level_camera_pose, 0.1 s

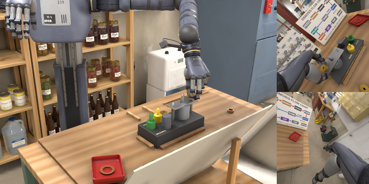R -340 221 991, 0 100 0, 4 0 -100, 96, tips 15 -12 123, 21 106 124, 4 106 125, -13 107 122, -28 104 102. L 194 467 1055, 0 100 1, -22 -1 98, 27, tips 16 -25 124, 24 -67 126, 7 -68 126, -10 -43 56, -22 -42 51. Base. Camera 1445, 0 40 92, 100 0 0
R415555498500600500504500400096t500500500i500500500m500500500r500500500l500500500 L548617514500600501478499598027t500500500i500500500m500500500r500500500l500500500 B500500500

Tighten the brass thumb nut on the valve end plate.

L548616514500600500447500585028i499498500r500501502l500501501
